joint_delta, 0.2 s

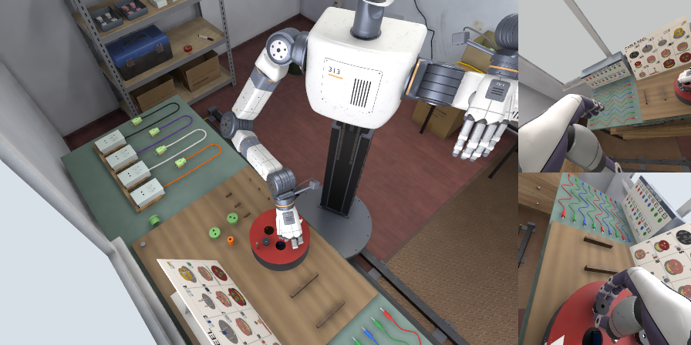R joints 22 27 -54 110 23 -66 24, 442 -22 105, -5 2 -100, 81 59 -3, 18, tips 15 31 124, 25 64 126, 6 63 124, -10 43 56, -22 42 51. L joints 129 88 -58 143 119 -110 60, 250 300 568, 0 0 -100, -100 0 0, 96, tips 15 12 123, 21 -106 124, 4 -106 125, -13 -107 122, -28 -104 102. Torso joints 825. Base. Camera 908 164 1177, -49 -32 -81, -46 89 -7

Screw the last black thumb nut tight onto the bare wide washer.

R467472515511407455597484t503526490i497485495m499489496r500500500l500500500 L500501500501500500500500 B500500500
